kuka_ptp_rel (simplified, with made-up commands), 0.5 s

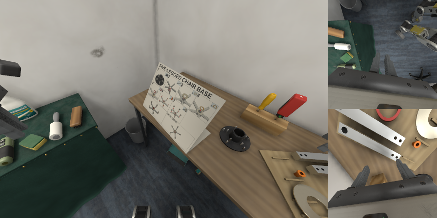R joints 65 86 -80 63 -84 76 120, 330 -653 120, -1 0 -100, -58 81 1, 76. L joints 105 94 -81 131 -74 108 -23, 269 360 301, 0 -1 -100, -89 -46 0, 14. Torso joints 436. Base. Head 0 46. Camera 121 0 530, 69 0 -72, 0 -100 0

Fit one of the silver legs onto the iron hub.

R: PTP_REL {A1 -0.05, A2 0.06, A3 0.00, A4 -0.07, A5 0.05, A6 -0.01, A7 -0.14}
L: PTP_REL {A1 -0.06, A2 -0.14, A3 -0.04, A4 -0.09, A5 -0.07, A6 -0.07, A7 0.03}
SET_base({forward 0.7, left -0.2, turn_left -4.33})
